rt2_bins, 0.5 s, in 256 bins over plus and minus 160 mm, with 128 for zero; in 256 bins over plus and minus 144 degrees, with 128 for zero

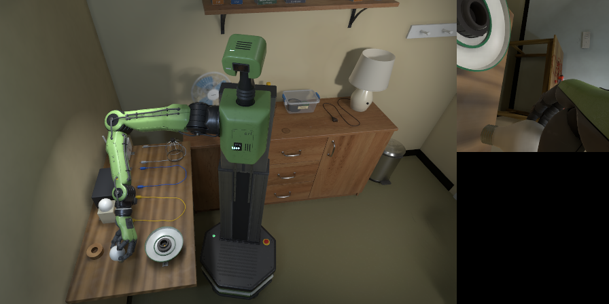R 449 -435 139, 58 -46 -67, 54 84 -10, 46, tips 15 16 124, 24 78 125, 6 76 125, -10 43 56. Base. Camera 886 45 1120, -72 -9 -68, -13 99 0

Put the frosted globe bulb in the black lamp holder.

0 107 183 141 130 129 163 171 128 128 128 128 128 128 128 128 128 128 128 128 128 128 128
